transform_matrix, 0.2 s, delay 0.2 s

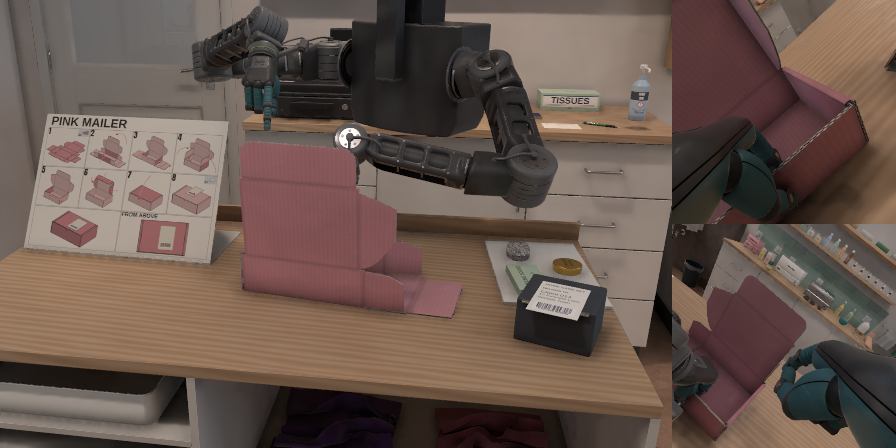R 531 6 270, 11 8 -99, 79 59 14, 0, tips 33 78 95, 28 110 121, 5 40 64, -10 38 58. L 533 162 35, -3 -1 -100, -97 -26 3, 0, tips 15 -39 124, 21 -51 126, 5 -50 125, -13 -47 122. Base. Camera 1467 998 547, -71 -61 -34, -65 76 0
right matrix: -0.600 0.793 0.111 0.531 0.800 0.594 0.080 0.006 -0.003 0.137 -0.991 0.270; gripper: 0.000; thumb: 0.033 0.078 0.095; index: 0.028 0.110 0.121; middle: 0.005 0.040 0.064; ring: -0.010 0.038 0.058
left matrix: 0.258 -0.966 -0.027 0.533 -0.966 -0.258 -0.009 0.162 0.001 0.028 -1.000 0.035; gripper: 0.000; thumb: 0.015 -0.039 0.124; index: 0.021 -0.051 0.126; middle: 0.005 -0.050 0.125; ring: -0.013 -0.047 0.122
base: 0.000 0.000 0.000

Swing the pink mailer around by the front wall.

right matrix: -0.600 0.793 0.111 0.531 0.800 0.594 0.080 0.006 -0.002 0.137 -0.991 0.271; thumb: 0.032 0.078 0.095; index: 0.028 0.110 0.122
left matrix: 0.339 -0.940 -0.035 0.532 -0.941 -0.339 -0.010 0.150 -0.002 0.036 -0.999 0.033; thumb: 0.018 -0.072 0.107; index: 0.019 -0.030 0.115; middle: 0.005 -0.043 0.121; ring: -0.011 -0.042 0.119
